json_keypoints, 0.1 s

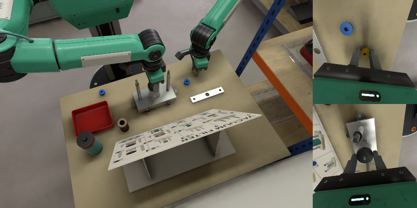R 493 108 111, 0 0 -100, -100 0 0, 45. L 435 328 17, 1 0 -100, -99 17 -1, 26. Base. Camera 888 -3 745, -44 13 -89, 34 94 -3
{"right": {"points": [492.3, 108.2, 230.6, 525.0, 107.9, 110.6, 460.3, 107.6, 110.5]}, "left": {"points": [433.8, 327.3, 136.8, 412.1, 331.5, 16.7, 457.1, 324.0, 17.0]}, "base": [0.0, 0.0, 0.000]}

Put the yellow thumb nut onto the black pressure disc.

{"right": {"points": [492.5, 109.1, 229.6, 532.5, 108.7, 109.7, 452.9, 108.3, 109.6]}, "left": {"points": [433.6, 327.2, 136.7, 424.6, 329.4, 16.7, 444.3, 326.1, 16.8]}, "base": [-0.1, 0.0, 0.000]}
